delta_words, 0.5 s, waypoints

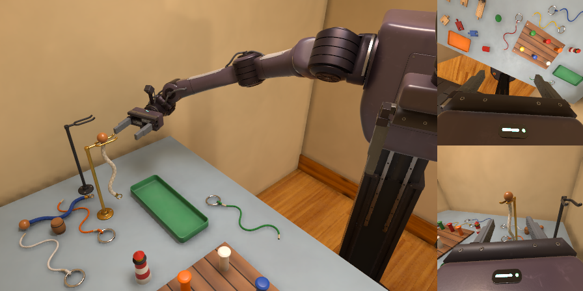R -286 526 851, -43 1 -90, -90 -1 43, 70. L 257 257 311, 0 100 0, -89 0 45, 110. Base. Camera 1537, 0 56 83, 100 0 0

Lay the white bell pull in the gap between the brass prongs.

R right 2 away 2 tipaway 0 L left 1 down 1 near 1 B500500500
